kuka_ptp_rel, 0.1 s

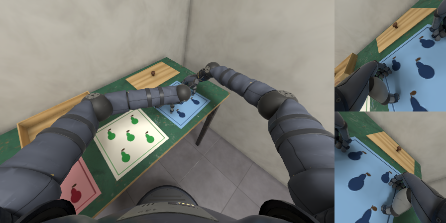R joints 74 23 -85 49 97 -45 -28, 714 -133 15, 0 0 -100, 70 72 0, 60, tips 15 10 124, 21 85 126, 4 84 125, -12 85 122, -28 87 109. L joints 71 4 -90 77 40 -102 117, 573 5 15, 0 0 -100, -70 -72 0, 60, tips 15 -10 124, 21 -85 126, 4 -85 125, -12 -85 122, -27 -87 109. Torso joints 673. Base. Head 0 52. Camera 125 0 557, 62 0 -79, 0 -100 0

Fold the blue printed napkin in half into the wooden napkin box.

R: PTP_REL {A1 -0.12, A2 -0.08, A3 0.06, A4 -0.19, A5 0.03, A6 0.05, A7 -0.17}
R: GRIP(59.4)
L: PTP_REL {A1 -0.07, A2 -0.11, A3 -0.05, A4 -0.32, A5 -0.07, A6 0.19, A7 -0.08}
